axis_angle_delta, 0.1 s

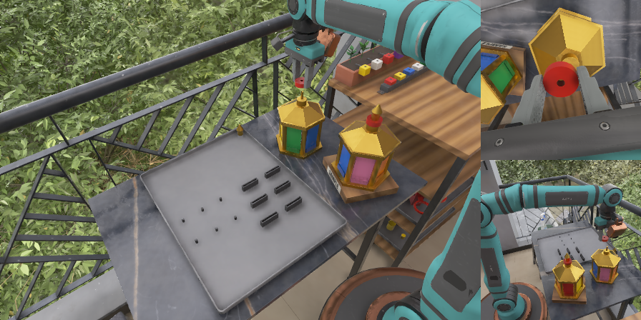R 685 16 991, 0 0 -100, 99 17 0, 39. Camera 5 480 1479, 67 -24 -71, -40 -91 -8

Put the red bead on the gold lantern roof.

position: 1.4 -1.7 -2.3; rotation: -0.80 -0.60 -0.05 0.3; gripper: 3.3
